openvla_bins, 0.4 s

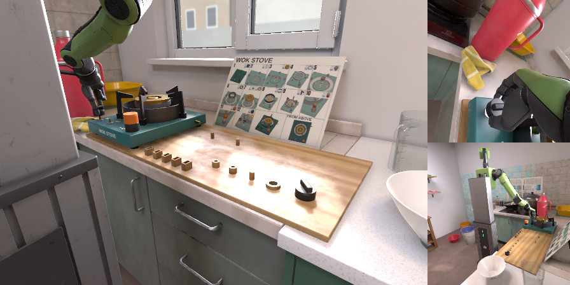R -415 -116 895, 15 91 39, -31 -33 89, 32, tips 15 22 124, 24 69 125, 6 69 125, -10 43 56. Base. Camera 1097, -2 -94 -35

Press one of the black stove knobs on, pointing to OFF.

128 129 129 127 127 128 46 128 128 128 128 128 128 128 128 128 128 128 128 128 128 128
